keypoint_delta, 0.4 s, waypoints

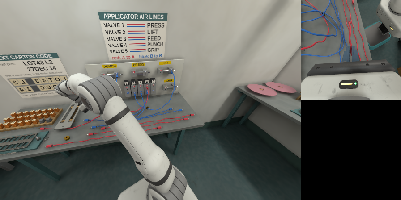R -304 444 463, 62 78 4, 7 -1 -100, 5. Base. Head -29 37. Camera 600, 0 60 80, 100 0 0

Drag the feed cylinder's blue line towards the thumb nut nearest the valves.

R662524530480512508484511519 B500500500
